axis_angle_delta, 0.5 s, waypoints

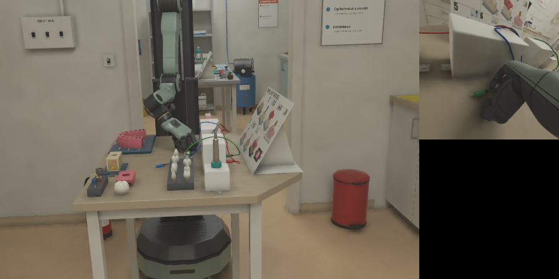R 519 59 -1, -16 15 -98, 67 74 0, 17, tips 22 31 129, 23 82 130, 8 52 89, -13 48 79. Base. Camera 2355 93 550, -96 4 -26, 5 100 -3

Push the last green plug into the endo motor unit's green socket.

position: -2.2 0.7 -0.1; rotation: 0.01 0.10 1.00 2.5; gripper: 1.6; thumb: 0.0 0.0 -0.1; middle: 0.0 0.0 0.0; ring: 0.0 0.0 0.0
base: 0.0 0.0 0.0
